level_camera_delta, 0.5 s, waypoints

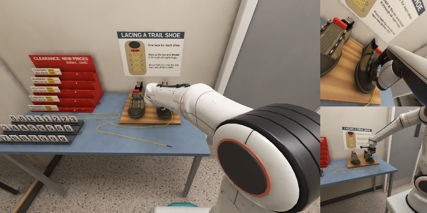R 30 508 630, 16 96 23, 23 -26 94, 0, tips 24 58 155, 26 75 157, 9 64 89, -15 61 79, -31 59 72. Base. Camera 587, 0 63 78, 100 0 0

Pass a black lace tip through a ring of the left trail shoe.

R496501502500500500500t503519489i504483489m500500500r500500500l501500500
